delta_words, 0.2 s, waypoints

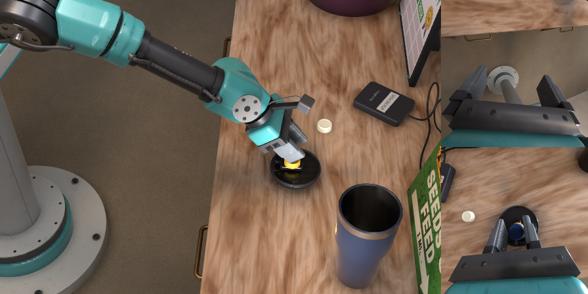R 125 1000 898, 64 76 -13, -20 0 -98, 31. L -93 814 1327, 19 91 -37, -35 -29 -89, 94. Camera 1837, -1 74 67, 100 2 0

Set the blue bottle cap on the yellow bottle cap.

R right 1 down 7 tipaway 0 close 3 L right 0
